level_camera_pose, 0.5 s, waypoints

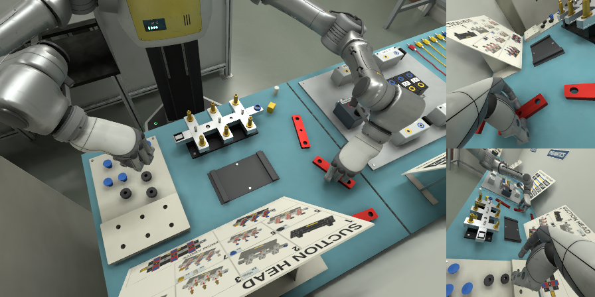R -197 489 263, 0 100 0, 100 0 -9, 18, tips 15 27 134, 17 75 135, 7 47 80, -11 44 71. L 310 640 301, 0 100 -1, 69 1 72, 10, tips 17 -32 122, 18 -69 123, 7 -47 73, -11 -44 64. Base. Camera 642, 0 86 51, 100 0 0
R451622316500600500600500491018t500500500i500500500m500500500r500500500 L577660325500600499569501572010t500500500i500500500m500500500r500500500 B500500500

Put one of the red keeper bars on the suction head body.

Rr500499499 L569649326500600500571500570000t501489497i502511496m500499495r500498496
